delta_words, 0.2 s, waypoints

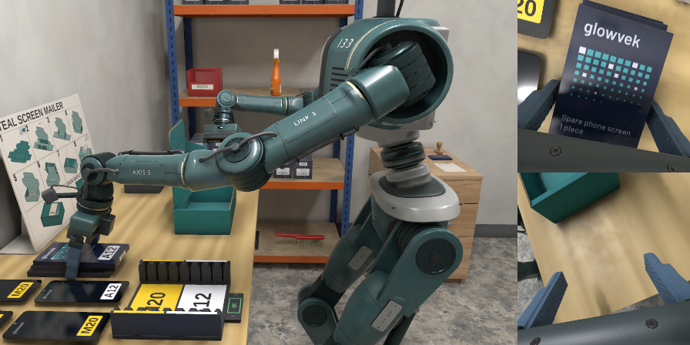R -123 390 1335, -7 83 -56, -96 9 25, 90. L -372 455 829, -29 96 -1, 0 1 100, 97. Base. Camera 1252, 0 30 95, 100 0 0

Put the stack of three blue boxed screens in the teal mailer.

R right 0 L away 1 tipaway 0 close 7 B500500500
